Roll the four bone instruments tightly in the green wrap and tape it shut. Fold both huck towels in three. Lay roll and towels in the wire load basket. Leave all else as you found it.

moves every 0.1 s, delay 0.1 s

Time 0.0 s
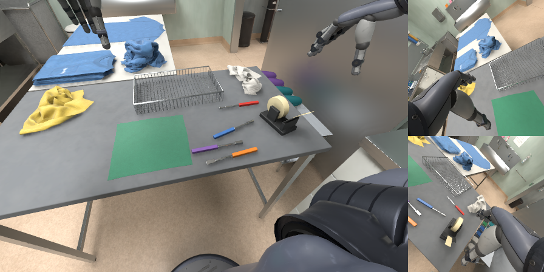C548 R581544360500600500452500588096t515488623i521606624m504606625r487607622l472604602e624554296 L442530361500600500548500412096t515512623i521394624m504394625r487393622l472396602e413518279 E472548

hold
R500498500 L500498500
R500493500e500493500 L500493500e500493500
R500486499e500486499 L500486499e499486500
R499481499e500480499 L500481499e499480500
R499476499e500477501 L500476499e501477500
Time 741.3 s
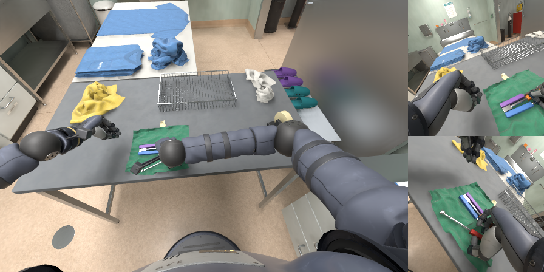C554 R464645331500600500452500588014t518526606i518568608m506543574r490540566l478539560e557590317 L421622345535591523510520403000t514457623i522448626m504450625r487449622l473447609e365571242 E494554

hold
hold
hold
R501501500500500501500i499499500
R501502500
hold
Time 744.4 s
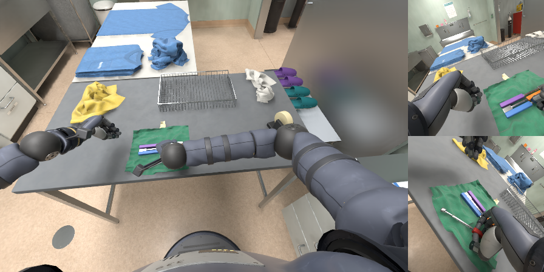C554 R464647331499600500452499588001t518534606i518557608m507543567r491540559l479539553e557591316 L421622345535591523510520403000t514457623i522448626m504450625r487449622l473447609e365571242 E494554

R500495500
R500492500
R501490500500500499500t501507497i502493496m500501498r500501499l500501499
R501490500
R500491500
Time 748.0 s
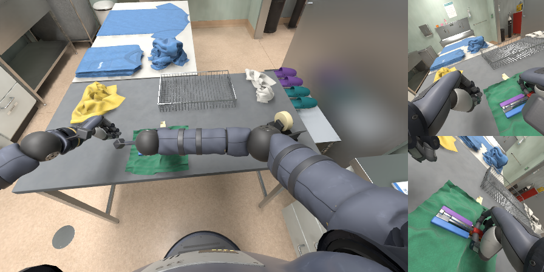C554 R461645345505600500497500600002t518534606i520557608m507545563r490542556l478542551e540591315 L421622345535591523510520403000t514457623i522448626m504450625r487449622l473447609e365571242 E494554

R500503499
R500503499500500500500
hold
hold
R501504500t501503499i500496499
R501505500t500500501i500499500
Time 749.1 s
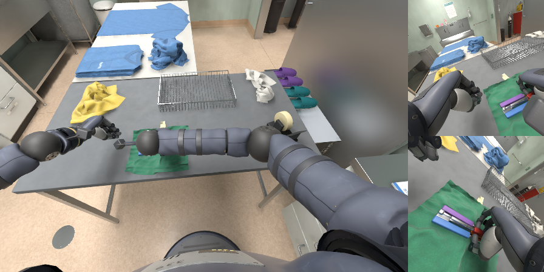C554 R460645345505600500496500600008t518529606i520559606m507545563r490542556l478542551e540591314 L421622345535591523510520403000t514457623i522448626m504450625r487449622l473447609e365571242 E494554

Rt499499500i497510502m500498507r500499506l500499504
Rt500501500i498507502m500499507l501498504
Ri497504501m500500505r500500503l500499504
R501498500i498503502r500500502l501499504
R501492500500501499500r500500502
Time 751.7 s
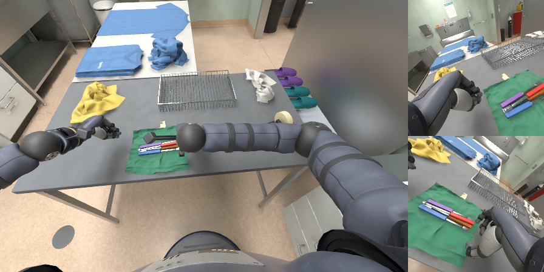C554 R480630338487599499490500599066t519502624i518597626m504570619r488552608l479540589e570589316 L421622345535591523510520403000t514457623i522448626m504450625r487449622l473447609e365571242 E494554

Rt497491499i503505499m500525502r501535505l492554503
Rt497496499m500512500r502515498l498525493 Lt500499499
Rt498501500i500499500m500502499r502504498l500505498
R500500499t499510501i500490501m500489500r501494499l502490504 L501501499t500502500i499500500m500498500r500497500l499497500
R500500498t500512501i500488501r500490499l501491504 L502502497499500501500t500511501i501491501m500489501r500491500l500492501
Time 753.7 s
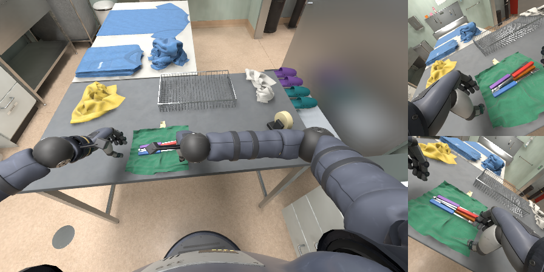C554 R479632332483598497485500599035t515522624i521572625m504572625r488572622l472575609e572592314 L426629334523597508506507400035t515478624i521428625m504428625r487428622l473426609e366574243 E494554

R499503497 L504504493497501503500
R499504497 L504505493497501503500
R500504497 L505505494497500502500
R500504498 L505506494497500502500
R500504498 L505506494
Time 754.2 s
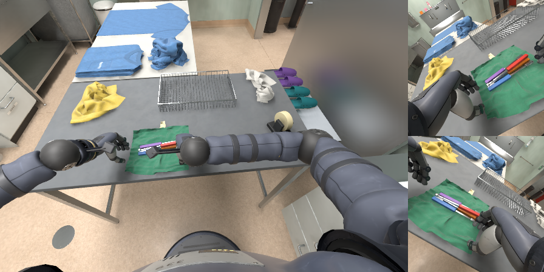C554 R479635330483599497485500599035t515522624i521572625m503572625r488572622l472575609e572593313 L429632330518598502506501400035t515478624i521428625m504428625r487428622l473426609e367576244 E494554

R500504498 L505507494
R500504498 L505508494
R500504498 L505508494
R500504498 L505507495
R500504498 L504506496e500500501
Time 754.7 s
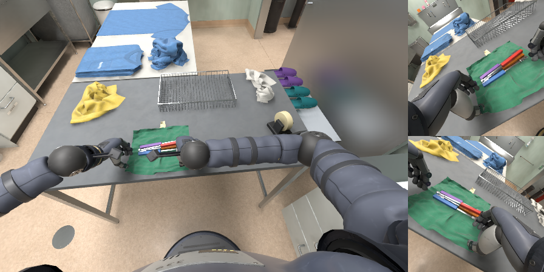C554 R479637329483599497485500599035t515522624i521572625m503572625r488572622l472575609e572594312 L431636327517598501505500400035t515478624i521428625m504428625r487428622l473426609e368579244 E494554

L503505497
R500501499 L502502498
hold
hold
R500501500 L500501500
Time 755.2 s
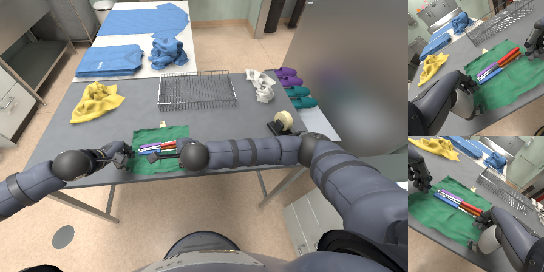C554 R479638328483599497485500599035t515522624i521572625m503572625r488572622l472575609e572595312 L432638325517598501505500400035t515478624i521428625m504428625r487428622l473426609e368578244 E494554

R500504501502500501500e501499500 L500504501502500500500
R500508501503500501500 L500508501503500500500
R500510501504500501500 L500510500503500500500
R500510499503499500500 L500510500503500500500
R501505499502500500500 L500506500
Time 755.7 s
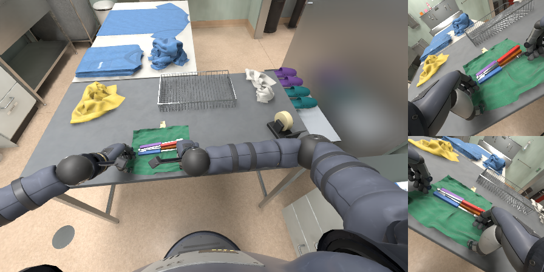C554 R479642329482598502484495599035t515522624i521572625m503572625r488572622l472575609e572596311 L432642326517598505505504400035t515478624i521428625m504428625r487428622l473426609e369580243 E494554

hold
R500500500
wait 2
R499501500 L500500500501500501500
R499503500 L500501499
R499503500
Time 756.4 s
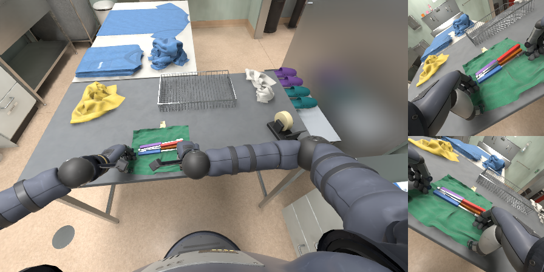C554 R479643329482598503484495599035t515522624i521572625m503572625r488572622l472575609e572596310 L432642326517598507505506400035t515478624i521428625m504428625r487428622l473426609e369581242 E494554

R500504500 L500501500
L500502501
Lt500500501
L500502500
R500503501m501500500
Rt501499501
hold
Rt501503501i500496500m500496500r500496500l500495500 Lt500495500i500504500m500503500r500504500l500504500
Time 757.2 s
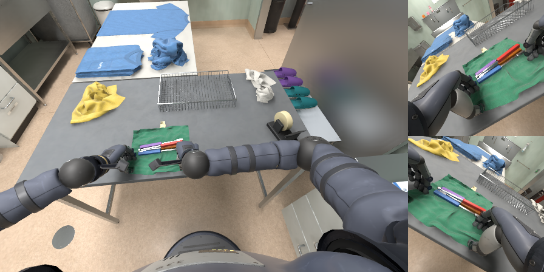C554 R478643329482598502484495599035t515522624i521572625m504572625r488572622l472575609e572597311 L432642326517598507505506400035t515478625i521428625m504428625r487428622l473426609e369581243 E494554

Rt501505500i500495500m500495500r500495500 Li500505500m500504500r500505500l500505500
Rt500506500i500495500m500495500r500495500l500495500 Lt500494500i500505500m500504500r500505500
Rt500506500i500495500m500495500r500495500l500495500 Lt500495500i500505500m500504500r500505500l500505500
Rt500506500i500495500m500495500r500495500l500495500 L500503501t500495500i500505500m500504500r500505500l500505500
Rt500506500i500495500m500495500r500495500l500495500 Lt500495500i500505500m500504500r500505500l500505500
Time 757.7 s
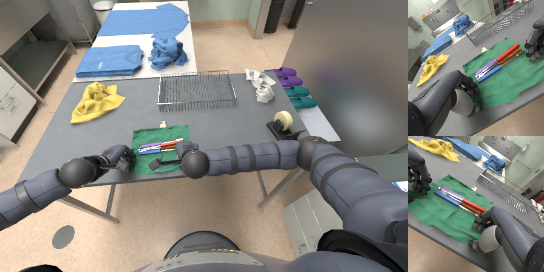C554 R478642329482598502484495599023t515526625i521564625m504565625r488565622l472567609e572597311 L432643326517598507505506400021t515471625i521436625m504434625r487435622l473433609e369581243 E494554

Rt500507499i500495500m500495500r500495500l500495500 Lt500495500i500505500m500504500r500505500l500505500
Rt500507499i500495500m500495500r500495500l501495500 Lt499495500i500505500m500504500r500505500l500505500
Rt500506500i500495500m500495500r500495500l501495500 L499504501t499495500i500505500m500504500r500505500l500505500
R500504500t500504500i500494500m500495500r500495500l500495500 Lt499495500i500505500m500504500r500505500l500505500
Rt500504500i500494500m500496500r500495500l500495500 Lt499495500i500505500m500504500r500505500l500505500
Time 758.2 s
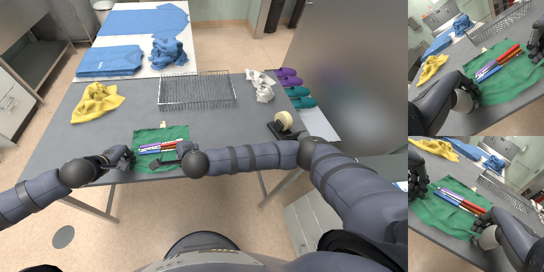C554 R478643329482598503484494599007t515535625i521557626m504557625r488557622l473559609e572597311 L432643326517598507505506400007t516463625i521443626m504440625r487443622l472441609e369581243 E494554

Rt500505500i500494500m500496501r500495500l500495500 Lt499496500i500506500m500504501r500505500l500505500
Rt500505500i500494500m500496501r500495500l500495500 L500503500t499495500i500506500m500504501r500505500l500505500
R500505500t500505500i500494499m499496501r500495500l500495500 Lt500495500i500507499m500504501r500505500l500505500
Rt500506500i500494498m499496500r500495500l500495500 L500504499t500493499i500507498m500505500r500506500l500505500
Rt500508499m500496500r500496500 Lt500496499i500505499m500505500l500504500
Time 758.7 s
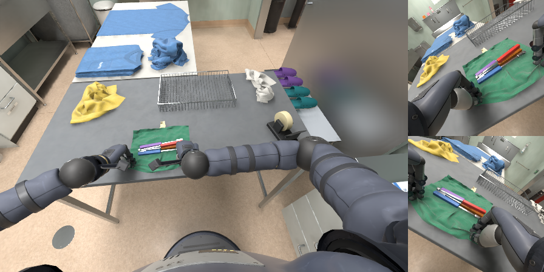C554 R478643330482598503484494599000t515539625i522552626m504551625r488549622l472551609e572597311 L432642326516598507505506400000t515460626i521447626m504446625r487451622l472448609e369581243 E494554

Rt501505499i499496499m501500500 Lt500498499m500505500
R501505499t501509496i499493497m500499499 Lm500505500
R501505499t501514495i499490496m500497499 Lt500496499m500503500
Lt501491497i499506498m500500499
L499504498t501486496i499508498m501501499
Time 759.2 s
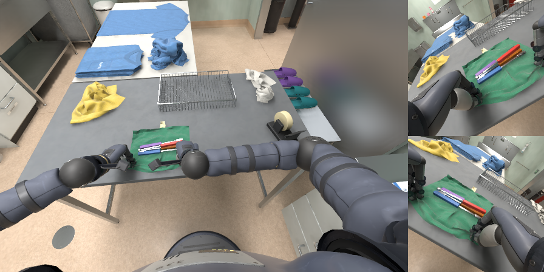C554 R478643329482598503484494599000t515539625i522550625m504550625r488547622l472549609e572597310 L432642326516598507505507400000t515461626i521449626m504450625r487453622l472451609e369581243 E494554

R501505499 Lt501485495i499509497
Ri498492497
hold
hold
hold
hold
L500504499
hold
hold
hold
R501506499
hold
R501505499
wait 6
Rt502520492i499489495m501496498 Lt502481492i498512495m500504498
Rt503525489i498486494m501495497 Lt502476490i498515494m500505498
Rt503526489 Lt502475490
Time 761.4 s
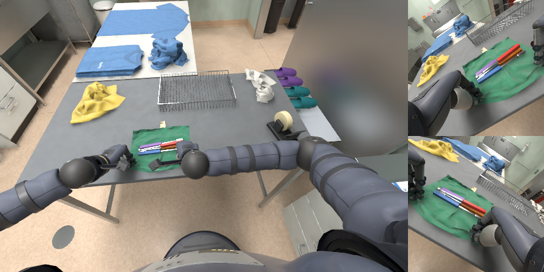C554 R478643329482598503484494599000t515539625i522550625m504550625r488547622l472549609e572597310 L432643326516598507505506400000t515460625i522448626m504449625r487453622l472451609e369581242 E494554

hold
hold
Li496515494
L500503500m501506498
R501503501498500500500 L499502500498500500500
R501501502497500499500 L499500500497500499500m500506497
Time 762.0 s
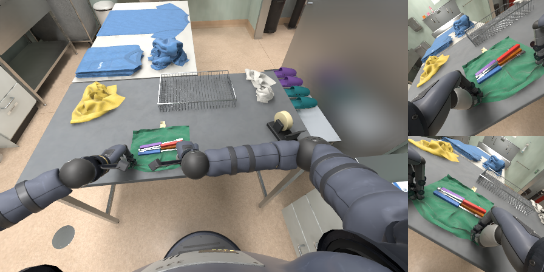C554 R478643329482598502484495599000t513539625i518550625m505550625r488547622l472549609e572597311 L432642326516598506505506400000t515458625i524449626m504449625r487453622l472451609e369581243 E494554

R501498503497500499500 L499497501496500499500t502476490m500506497
R501494504497500499500 L499494502496500500500
R501493504496500500500t504520493i502489496m500496498 L499493502496500500500t502479492i495513495m501505498
R501494504496500500500t503514496i502492498m500497500 L499493502496500500500t501486495i496510496m500503498
R501495504496500499500m500497499 L499495503496499500500t501488496i497509497m500503499
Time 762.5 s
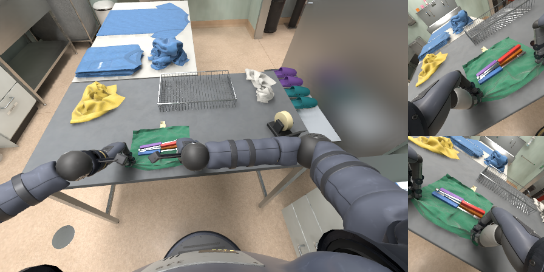C554 R479640331483598496484502599000t514539625i520550626m504550625r488547622l472549609e572595312 L432640326517599499505498400000t514458625i522448626m504448626r487453622l472451609e369580245 E494554

R500496505496500499500 L500496504496500499500
R500496505496500500500 L500497503496500499500
R500496504496500500500 L499496503496500500500
R501497504496500499500 L499496503496500500500
R500497505496500499500 L500496504496500500500
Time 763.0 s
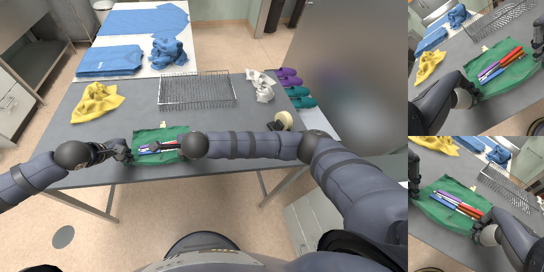C554 R479638333484598488484510598000t514540625i521552626m504551625r488547622l472549609e572593313 L431638328518598492505491401000t514458625i523448626m503449626r487453622l472451609e369580248 E494554

R500497505496500499500 L500497503496500500500
R500497505496500500500 L500497503496500500500
R501497504497500500500 L499497503496500500500
R501497503497500499500 L500497503497500500500
R501498503497500499500 L500498502498500500500
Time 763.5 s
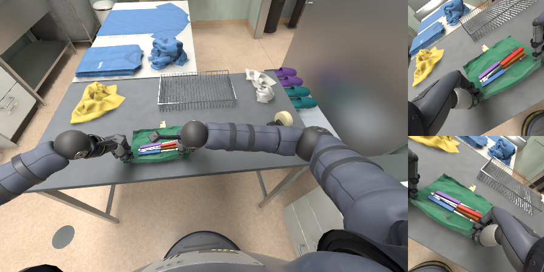C554 R479636335485597481485516597000t514540625i521552626m504551625r488547622l472549609e571591314 L431636329518597485505484402000t514458625i523448626m503449626r487453622l472451609e370580252 E494554

R500499502 L500499502498500500500
hold
hold
hold
hold
R500499502498500500500 L500499501498500500500
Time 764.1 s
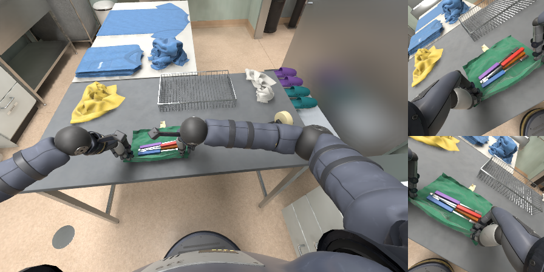C554 R479636335486597480485518597000t514540625i521552626m504551625r488547622l472549609e571590315 L431636330518597483505482402000t514458625i523448626m503449626r487453622l472451609e370580253 E494554

R500497504496500500500 L499497503497500500500
R500496507495500499500 L499497506495500499500
R500496508494500499500 L499497507493500499500
R499496508493500499500e495492506 L499496507493500500500
R499496508493500499500 L499496507493500500500
